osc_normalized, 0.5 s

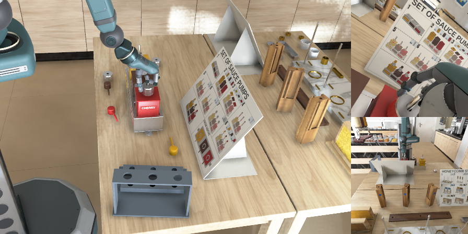R 492 -181 971, 4 6 -100, 86 -51 0, 14, tips -4 26 124, 33 66 125, 6 45 69. Base. Camera 24 -1144 1723, 41 65 -64, 88 -48 7

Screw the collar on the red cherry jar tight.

[0.000, 0.000, 0.000, 0.000, 0.000, 0.000, 0.81, 0.075, -0.015, -0.012, -0.071, 0.025, 0.000, 0.000, 0.000, 0.000, 0.000, 0.000, 0.000]
